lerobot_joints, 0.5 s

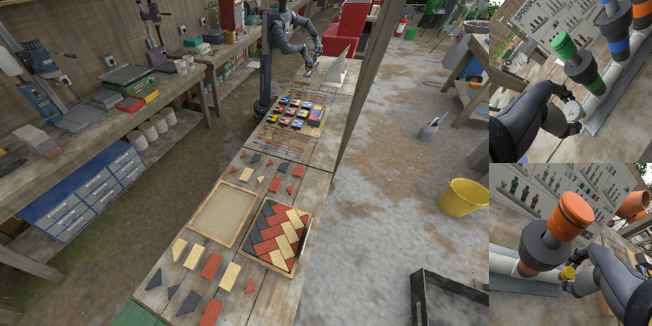R joints 65 52 -96 129 25 -86 101, 440 -191 76, 0 0 -100, 96 -27 0, 28, tips 15 26 124, 24 70 125, 6 70 125, -9 40 58, -21 40 52. L joints 47 64 -71 129 37 -58 48, 436 191 92, 0 0 -100, -91 40 0, 46, tips 15 -16 125, 25 -77 126, 7 -77 126, -10 -40 57, -22 -40 52. Torso joints 728. Base. Camera 875 -2417 959, -35 60 -72, 89 45 -5
{"right_j1.pos": 65.1, "right_j2.pos": 51.9, "right_j3.pos": -96.5, "right_j4.pos": 128.9, "right_j5.pos": 24.5, "right_j6.pos": -86.0, "right_j7.pos": 100.8, "right_grip.pos": 30, "right_thumb_x.pos": 15.4, "right_thumb_y.pos": 26.2, "right_thumb_z.pos": 124.4, "right_index_x.pos": 24.4, "right_index_y.pos": 69.7, "right_index_z.pos": 125.1, "right_middle_x.pos": 5.9, "right_middle_y.pos": 69.5, "right_middle_z.pos": 125.3, "right_ring_x.pos": -9.0, "right_ring_y.pos": 40.3, "right_ring_z.pos": 57.6, "right_little_x.pos": -21.5, "right_little_y.pos": 39.9, "right_little_z.pos": 51.5, "left_j1.pos": 46.6, "left_j2.pos": 63.9, "left_j3.pos": -71.0, "left_j4.pos": 129.0, "left_j5.pos": 36.5, "left_j6.pos": -58.4, "left_j7.pos": 47.8, "left_grip.pos": 48, "left_thumb_x.pos": 14.9, "left_thumb_y.pos": -15.7, "left_thumb_z.pos": 124.5, "left_index_x.pos": 24.7, "left_index_y.pos": -76.7, "left_index_z.pos": 126.0, "left_middle_x.pos": 6.5, "left_middle_y.pos": -77.1, "left_middle_z.pos": 125.7, "left_ring_x.pos": -9.8, "left_ring_y.pos": -40.3, "left_ring_z.pos": 57.2, "left_little_x.pos": -21.9, "left_little_y.pos": -40.1, "left_little_z.pos": 52.1, "t1.pos": 727.7, "forward.pos": 0.0, "left.pos": 0.0, "turn_left.pos": 0.0}

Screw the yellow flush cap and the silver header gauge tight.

{"right_j1.pos": 78.6, "right_j2.pos": 64.4, "right_j3.pos": -109.3, "right_j4.pos": 123.7, "right_j5.pos": 42.7, "right_j6.pos": -38.3, "right_j7.pos": 42.9, "right_grip.pos": 24, "right_thumb_x.pos": 14.8, "right_thumb_y.pos": 28.9, "right_thumb_z.pos": 124.4, "right_index_x.pos": 23.4, "right_index_y.pos": 67.0, "right_index_z.pos": 125.0, "right_middle_x.pos": 5.9, "right_middle_y.pos": 66.2, "right_middle_z.pos": 125.3, "right_ring_x.pos": -9.7, "right_ring_y.pos": 39.9, "right_ring_z.pos": 66.1, "right_little_x.pos": -20.7, "right_little_y.pos": 38.6, "right_little_z.pos": 59.8, "left_j1.pos": 40.8, "left_j2.pos": 44.8, "left_j3.pos": -66.0, "left_j4.pos": 129.1, "left_j5.pos": 18.1, "left_j6.pos": -105.2, "left_j7.pos": 94.0, "left_grip.pos": 40, "left_thumb_x.pos": 15.0, "left_thumb_y.pos": -20.1, "left_thumb_z.pos": 124.5, "left_index_x.pos": 24.0, "left_index_y.pos": -73.8, "left_index_z.pos": 126.0, "left_middle_x.pos": 6.5, "left_middle_y.pos": -73.3, "left_middle_z.pos": 125.7, "left_ring_x.pos": -9.7, "left_ring_y.pos": -39.9, "left_ring_z.pos": 65.8, "left_little_x.pos": -21.3, "left_little_y.pos": -39.1, "left_little_z.pos": 59.3, "t1.pos": 728.3, "forward.pos": 0.0, "left.pos": 0.0, "turn_left.pos": 0.0}
